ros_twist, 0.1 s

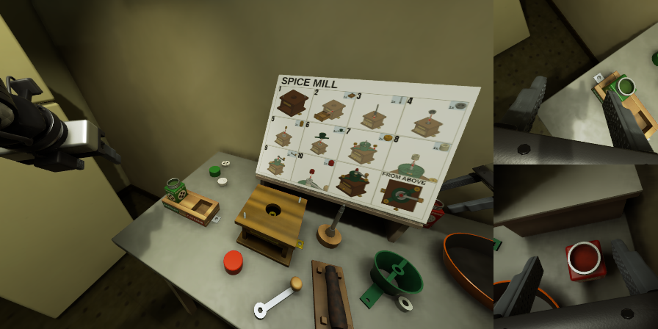R 485 -509 939, 22 62 -75, 94 -34 -1, 74. L 397 362 1065, 57 23 -79, 37 -93 0, 61. Base. Camera 127 8 1270, 81 7 -58, 9 -100 0

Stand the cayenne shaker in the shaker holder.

right_twist: {linear: {x: 0.009, y: 0.012, z: -0.046}, angular: {x: 0.00, y: 0.00, z: 0.00}}
right_gripper: {position: 0.057}
left_twist: {linear: {x: 0.000, y: 0.000, z: 0.000}, angular: {x: 0.00, y: 0.00, z: 0.00}}
left_gripper: {position: 0.061}
cmd_vel: {linear: {x: 0.000, y: 0.000}, angular: {z: 0.00}}
